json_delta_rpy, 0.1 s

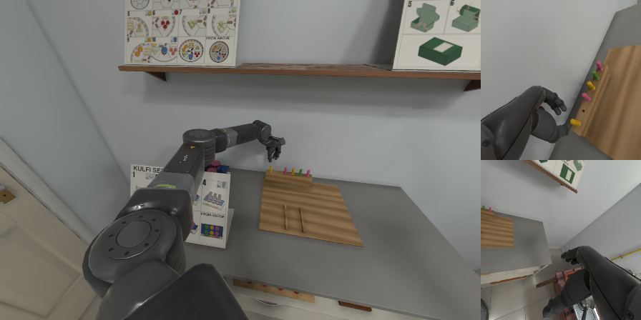R 352 -233 587, 0 0 -100, 100 0 0, 96, tips 15 -12 123, 21 106 124, 4 106 125, -13 107 122, -28 104 102. L 626 497 172, 0 0 -100, -100 -9 0, 24, tips 15 -27 125, 24 -66 126, 6 -66 125, -10 -40 66, -22 -39 59. Base. Head 50 35. Camera 49 68 662, 52 63 -58, 77 -64 0

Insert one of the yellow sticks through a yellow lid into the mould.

{"right": {"position": {"x": -0.3, "y": 0.1, "z": 0.1}}, "left": {"position": {"x": -0.5, "y": 0.0, "z": -3.0}}}
